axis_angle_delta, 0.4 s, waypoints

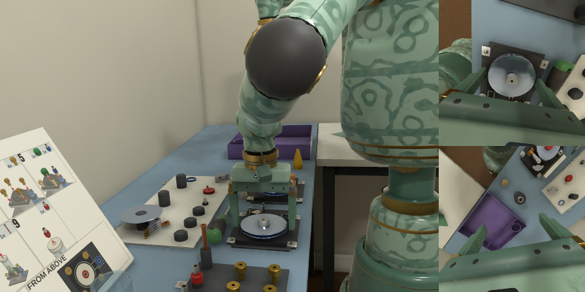R 434 -88 295, -1 3 -100, 15 99 2, 110. L 194 331 27, 0 0 -100, 91 42 0, 104. Base. Camera -216 918 380, 64 -73 -25, -76 -64 -7

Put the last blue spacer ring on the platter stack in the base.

right position: 0.0 0.0 0.0
left position: 0.1 0.0 0.9; rotation: 0.02 -0.03 -1.00 0.2; gripper: 10.9
base: 0.0 0.0 0.0
